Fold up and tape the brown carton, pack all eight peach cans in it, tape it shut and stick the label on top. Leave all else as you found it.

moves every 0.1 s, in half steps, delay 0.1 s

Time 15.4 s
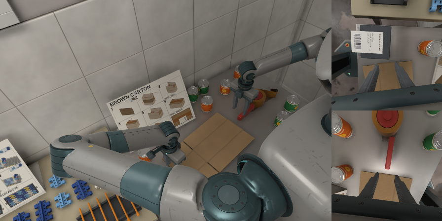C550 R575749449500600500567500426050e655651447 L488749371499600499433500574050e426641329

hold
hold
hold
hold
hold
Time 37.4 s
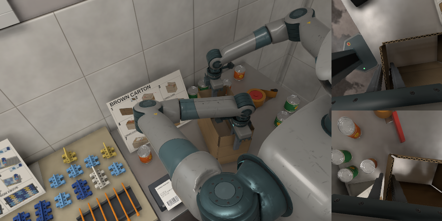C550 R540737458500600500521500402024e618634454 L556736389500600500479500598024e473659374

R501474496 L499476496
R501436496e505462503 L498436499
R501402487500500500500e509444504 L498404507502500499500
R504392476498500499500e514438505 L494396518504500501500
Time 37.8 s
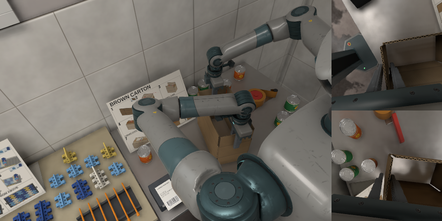C550 R541729458500600500521500402024e619629455 L556729389500600500479500598024e473655375

R510416460489500497500e509460502 L492418531511500503500
R511456447476500494500 L488456547524500506500
R513498441465500493500 L486496556533500508500
R514532434463500491500 L485530562537500509500
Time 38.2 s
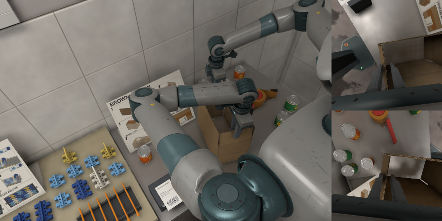C550 R542720451502600491521490403025e621625455 L554720395498599510479490597025e472647377

R512552435467500492500 L485552560531498506500
R511566441 L487566551
R508576461493500498500 L492574531509500502500
R506586482502498499500e486548495 L496574509498500499500
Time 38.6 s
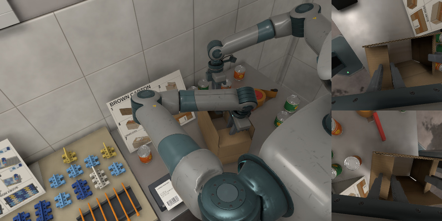C550 R543725444504598478520478405027e621630455 L553727403495597522479478595024e473650376

R500580508513498501500e484536496 L499568488487500497500
R496564524524500504500e485516498 L503556472474500495500
R493544535533500506500 L506542461467500494500
R490530542533500508500 L509530450467500492500
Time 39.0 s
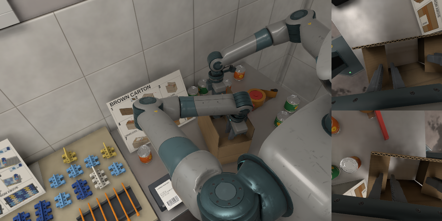C550 R543738445503599488521488403023e619636454 L553738402497599511478488597023e474658374

R490518540526500505500 L509518450476500494500
L509508463484500496500
R499498502502500499500 L503498489500500500500
R506488476484500496500 L495488520516500504500
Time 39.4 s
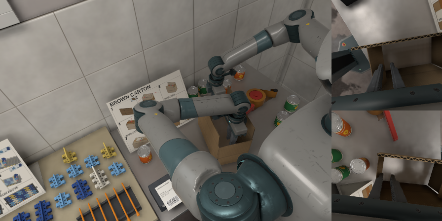C550 R542741450501600498521498402023e618636454 L554741397500600501478499598023e474660373

R510474454472500495500 L490474540529500507500
R512458445465500493500 L489458551535500507500
R509448450469500494500 L491448544533500506500e495460512
R507448463478500495500 L492448531522500505500
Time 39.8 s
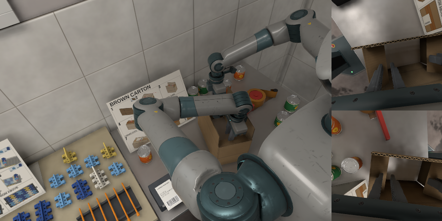C550 R544735442504598482521481404024e619635454 L552735404496598518478481596024e473656375

R505446478488500503500 L492448517513502501500
R510436489495502512500e542468503 L489446505504502493500
R514420498498504523500 L484438496498504486500
R521404501499508535500 L479430491496504478500
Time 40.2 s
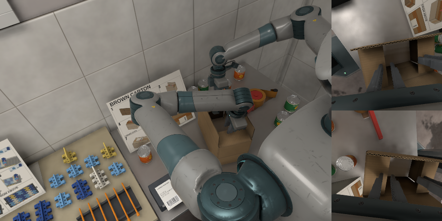C550 R545726440499597477521477405024e626631455 L551727407499597523479477595024e470650375

R531396498501508543540 L474424495493504475540
R544394493504508545540 L470420504491504473540
R562412477510506537540 L467426525488504476540
R584440457517504524540e643480462 L466438550481502484540
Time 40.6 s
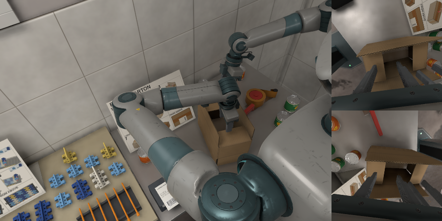C550 R552709440476595480522485404076e651626452 L546714407512598518479485596085e458644368

R600472438520502513534e626486458 L467450569478502489540
R604488431522500506500 L469458579476500494524
R586496442517500502500 L476468564481500497500
R552498461 L486480541
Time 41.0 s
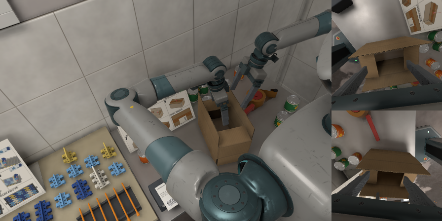C550 R568706430469595492521498402110e671624444 L541707419517598505479499598128e458638370

R522498482504500499500
hold
hold
hold
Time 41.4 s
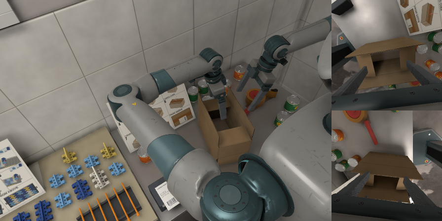C550 R570706428470595493521500402110e673624443 L540706422517598503479500598128e459637370

hold
hold
hold
L499498496
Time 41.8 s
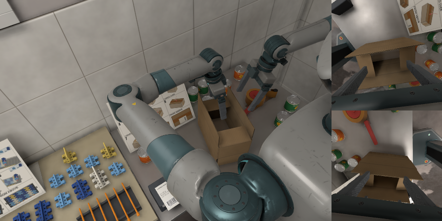C550 R571706428470595493521500402110e673624443 L541706422517598504479500598128e459637371

hold
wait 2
B500500499
B496496490
B490489473
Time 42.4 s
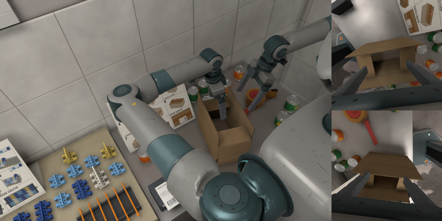C550 R571706428470595493521500402110e675624442 L541706422517598504479500598128e461637372

L505498495 B483481455
B479477443
B477475438
B479477442
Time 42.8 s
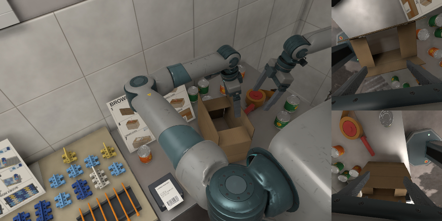C550 R598706426469595497508500400110e707624424 L567706424518598501492500600128e484637386

B483481454
B490489472
hold
hold
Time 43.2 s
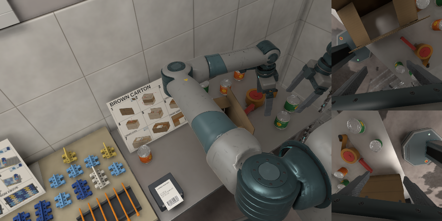C550 R622706422468595501497500400110e723624412 L591706422517599499503500600128e498638393

hold
hold
L511496495
hold
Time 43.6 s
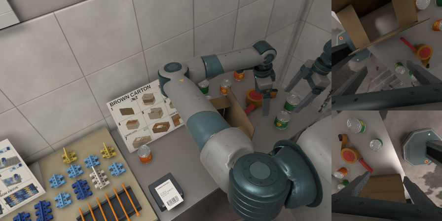C550 R620706423469595501497500400110e724624411 L589707423518598499503500600128e499637394

hold
hold
hold
hold
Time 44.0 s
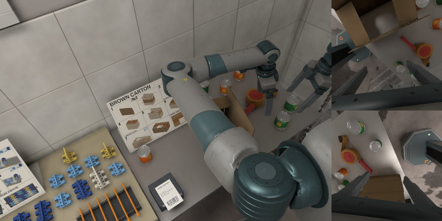C550 R621706422469595501497500400110e724624411 L590706423517599499503500600128e499637394

hold
hold
hold
R447498504500492500500 L447498495500492500500
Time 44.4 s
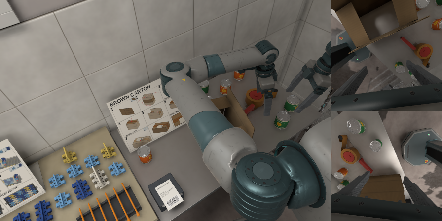C550 R621706422469595501497500400110e724624411 L590706423517598499503500600128e499637394

R393498510500486500500 L395498495500486500500
R348498513500478500500 L349498493500478500500
R330498514502478499500e338498599 L334500492499478498500
R332498514502476499500e336496585 L334500490500476500500
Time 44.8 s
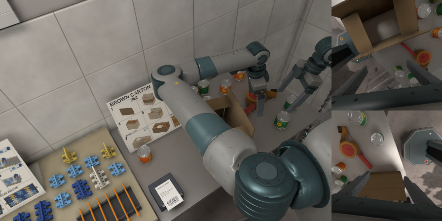C550 R605706424469595498505499400110e705625425 L574706423517598501495500600128e482638385

R338496514502478501500 L342498488500478500500
R354496512501478502500 L356496489501480502500e397490416
R372496509501482502500 L373496490500482500500e418490426
R413498507 L414498494
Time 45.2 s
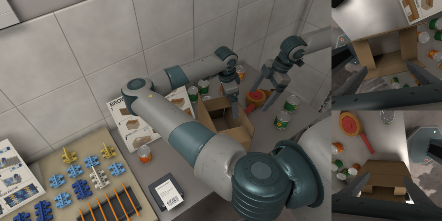C550 R579706427470595494517500402110e680624435 L549706422518598503483500599128e464636371

R453498502502494501500
hold
L501498498501498502500
hold
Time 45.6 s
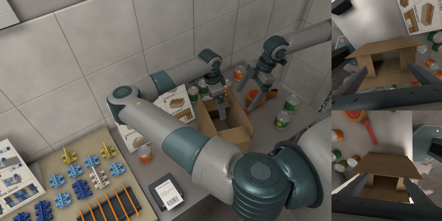C550 R570706428470595494521500402110e674625436 L540707421518598504479500598128e461636368

R504498499500500500500 L501498498
hold
hold
hold
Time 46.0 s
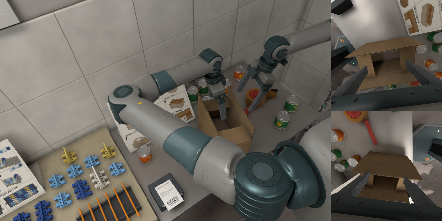C550 R571706428470595494521500402110e674625436 L540706421517598504478500598128e461636368

hold
hold
L502498499
L502498499
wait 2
R488502495500498500500 L505540497
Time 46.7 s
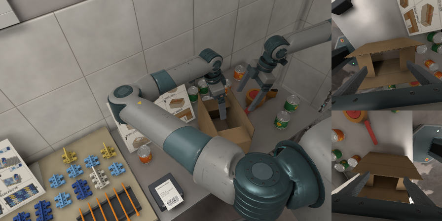C550 R571706428470595494521500402110e674625436 L540706422517598504478500598128e461636368

R479506491 L509580495500498500500
R472510489500496500500 L511612493
R473512491 L509612495500496500500
R481516491 L505598497
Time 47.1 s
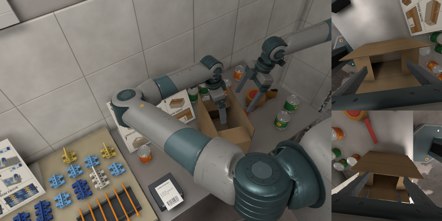C550 R568707427470595493523500403110e670626437 L542719421517598504478500597128e463645368

R490522494 L505580497
R499528496 L503552497
R497532497 L503530497
R486528493
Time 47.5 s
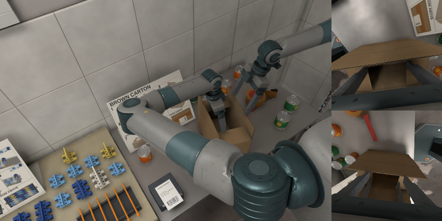C550 R566711427470595493523500403110e668629437 L542731421517598504477500597128e464651367

R470524489
R461530487e453520504
R455540485e445520504
R455552485
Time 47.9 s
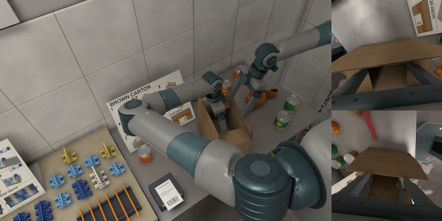C550 R561712425469595493523500403110e663630438 L543732421517598504477500597128e464652367

R459566486
R473576491500500500500
R483574492501500502500 L500498500
R497566497498500509500
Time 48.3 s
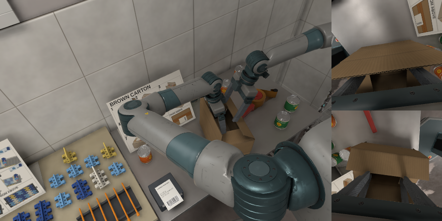C550 R554721424469595493523500403110e656636438 L542733421517598504477500597128e464652367

R506556498499500511500
R508538498499500511500
R508522498
hold
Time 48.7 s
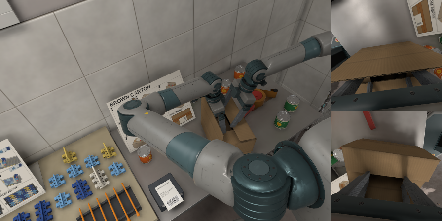C550 R553729424464593492523500403110e658642437 L542732421517598504477500597128e464652367

hold
hold
hold
R515496500 L507456496501500498500e495474503
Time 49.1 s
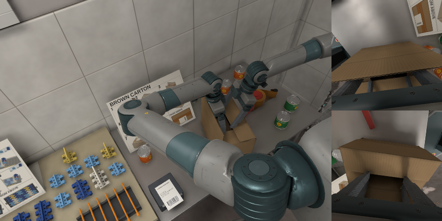C550 R553729424463593491523500403110e659643437 L542732421517598504477500597128e464652367

R526492504 L513412493502500493500e486450502
R533496506 L516374490504500491500e479436497
R533506506 L513370480501500489460e472442487
R524512504 L495392456503500487460e454454460
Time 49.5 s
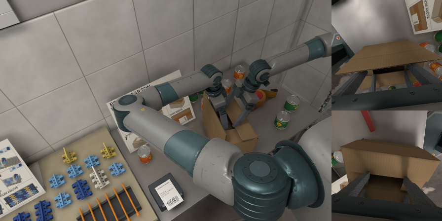C550 R557728425463593491523500403110e663642437 L544717420521598506476499597119e461643367

L471424431502500485461
L460470420502500485500
L463506423501500487500
L479530445
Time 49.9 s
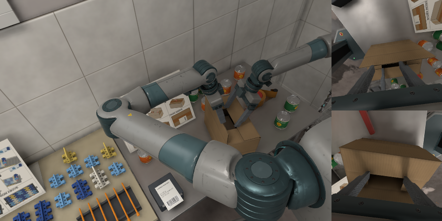C550 R558730425463593491523500403110e664642436 L539708409529596508476499597080e451640355

L497536472
L519530493
L535520505
L544516509
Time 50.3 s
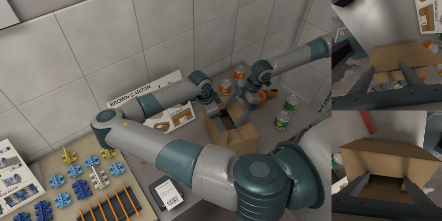C550 R558730425463593491523500403110e664642436 L540714406530595507476500597080e450644353

L548518510
L553528506
R501502498500500500500 L557538505502502499500
L558550501
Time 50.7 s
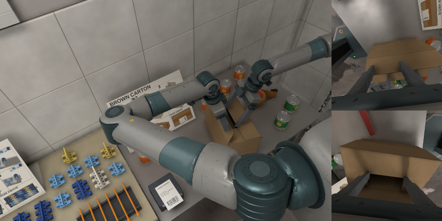C550 R559729425464593491524500403110e664642436 L547717407529595507476500597080e455647358

L556556500
L547556498
L537546500500500500500
L534542497499500502500
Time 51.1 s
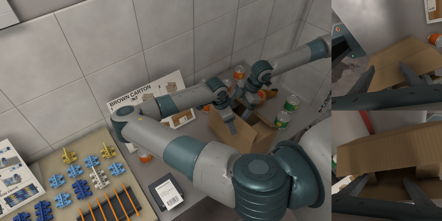C550 R559730425464593491524500403109e664642436 L554725408529595509476498597080e460653362

L536544495
L530526502
hold
hold
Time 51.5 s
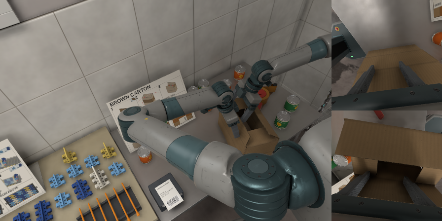C550 R560731425465593491525500403110e664642436 L557731408527596507475500597080e464657365

hold
hold
hold
R493498498 L501482496
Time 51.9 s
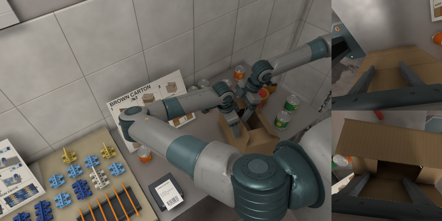C550 R560730425465593491525500403110e664642436 L557731408527596507475500597080e464657365

R493500498 L495466495
R491506496 L493448496
R486510495 L493444498e488460503
R468508498 L477456498e481464493
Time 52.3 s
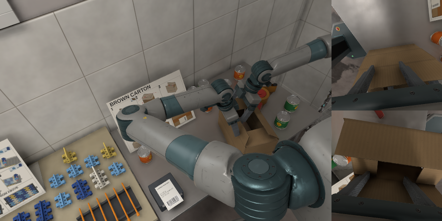C550 R559731425464593491524500403110e664643436 L557725407528596507476500597080e462653364

R448504499 L454474500
R429500498 L435490499
R423498498 L425496499
R420498496 L423498500
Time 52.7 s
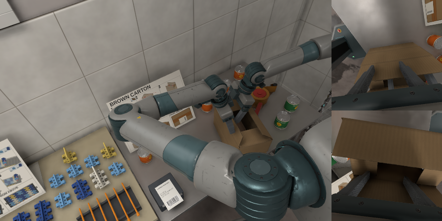C550 R549732425464593491524500403110e655644437 L548722407529596507476500597080e456649359

R423498498e425504497 L425500499
R425498499 L428500501
R430496500 L432498500
R438496500 L440498501
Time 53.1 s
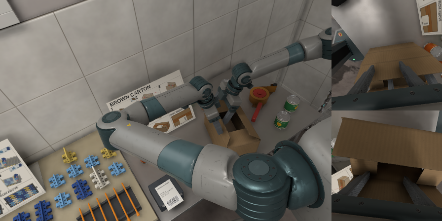C550 R537732426464593491524500403110e643645436 L536722408529595507476500597080e450647351

R452490500 L449494501
R485456504 L458470497
R517414508 L463440493
R534376510e540424516 L475412492
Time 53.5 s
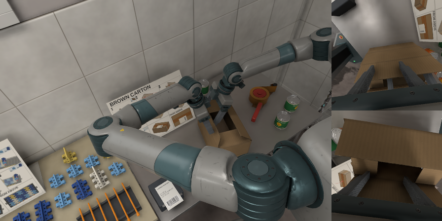C550 R531729426464593491524500403110e637645435 L528720408529595507476500597080e447646347

R541364506e543414515 L491404496499500502540
R563384502499500498500e557424512 L513420511499500504540
R591418501501498496500e579440508 L532448527498500509539
R623456503500498492500 L551478542497500513500
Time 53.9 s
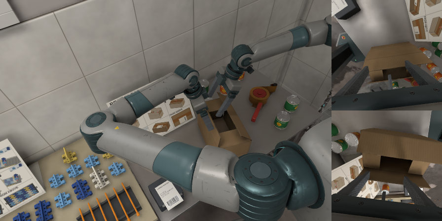C550 R539709427464593492523501403110e645632438 L526706408528596507476500597120e445638345

R641482502502498491500 L562498554496498516500e567488602
R648496502502498491500 L564508555496498516500e570490599
R636500499502498491500 L561512550495498514500
R596500497 L544508532
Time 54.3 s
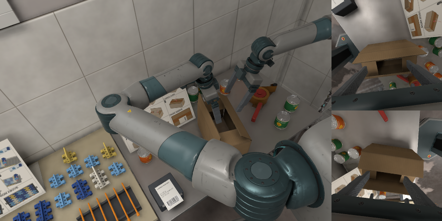C550 R560706428468594493524501403110e663626438 L536705417520598505476500597128e453636359

R552500494 L523504517500500506500
hold
hold
hold
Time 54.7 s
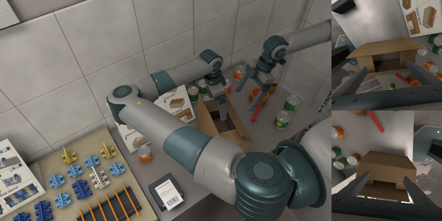C550 R570706427470595493525500403110e673625437 L540706420517599504475500597128e460635367

hold
hold
hold
R502500499
